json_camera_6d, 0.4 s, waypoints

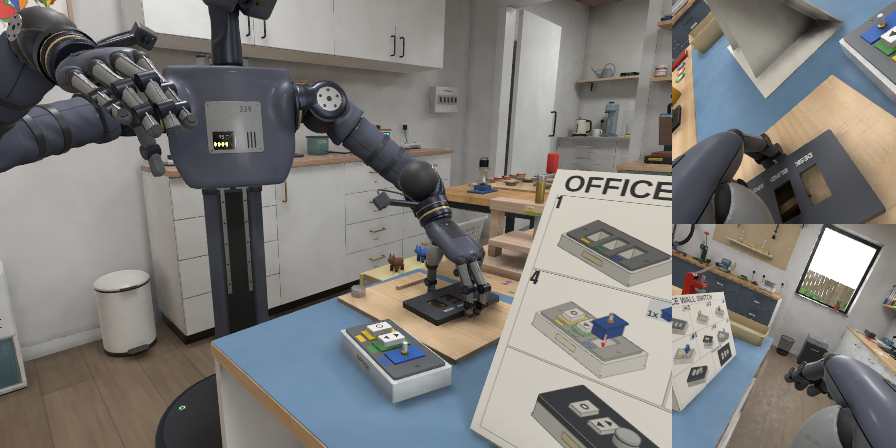R -172 -81 421, 51 86 7, 54 -26 -80, 96, tips 15 -12 123, 21 106 124, 4 106 125, -13 107 122, -28 104 102. L 198 129 716, 2 98 22, -52 -18 84, 80, tips 15 0 124, 24 -96 125, 6 -96 125, -10 -40 60, -21 -40 54. Base. Camera 315, -2 -97 -23
{"right": {"position": [-0.172, -0.081, 0.421], "rotation": [0.672, -0.443, 0.594, 0.539, -0.257, -0.802], "gripper": 0.096, "thumb": [0.015, -0.012, 0.123], "index": [0.021, 0.106, 0.124], "middle": [0.004, 0.106, 0.125], "ring": [-0.013, 0.107, 0.122], "little": [-0.028, 0.104, 0.102]}, "left": {"position": [0.198, 0.129, 0.716], "rotation": [-0.855, 0.129, -0.501, -0.517, -0.179, 0.837], "gripper": 0.080, "thumb": [0.015, 0.000, 0.124], "index": [0.024, -0.096, 0.125], "middle": [0.006, -0.096, 0.125], "ring": [-0.010, -0.040, 0.060], "little": [-0.021, -0.040, 0.054]}, "base": [0.000, 0.000, 0.000]}

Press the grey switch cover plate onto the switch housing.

{"right": {"position": [-0.173, -0.081, 0.421], "rotation": [0.672, -0.443, 0.594, 0.539, -0.258, -0.802], "gripper": 0.096, "thumb": [0.015, -0.012, 0.123], "index": [0.021, 0.106, 0.124], "middle": [0.004, 0.106, 0.125], "ring": [-0.013, 0.107, 0.122], "little": [-0.028, 0.104, 0.102]}, "left": {"position": [0.198, 0.107, 0.709], "rotation": [-0.862, 0.126, -0.490, -0.506, -0.181, 0.843], "gripper": 0.066, "thumb": [0.017, -0.025, 0.123], "index": [0.023, -0.082, 0.126], "middle": [0.006, -0.085, 0.125], "ring": [-0.010, -0.041, 0.057], "little": [-0.021, -0.041, 0.051]}, "base": [0.000, 0.000, 0.000]}
